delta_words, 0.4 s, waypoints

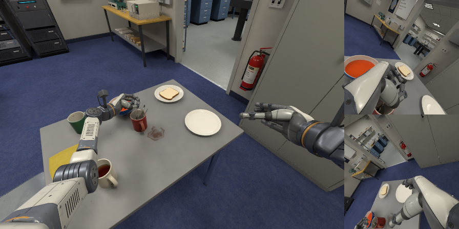R 225 285 313, -71 34 62, 71 30 64, 96, tips 15 -12 123, 21 106 124, 4 106 125, -13 107 122, -28 104 102. L -154 461 571, 89 35 30, 31 1 -95, 0, tips 18 -35 107, 19 -54 108, 6 -43 67, -10 -41 59, -22 -41 54. Camera 626, 0 69 72, 100 0 0

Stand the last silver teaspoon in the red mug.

R right 0 L left 19 down 32 near 2 tipaway 1 ccw 5 tipright 5 open 1t500496498i501505498m500500500r500500500l500500500
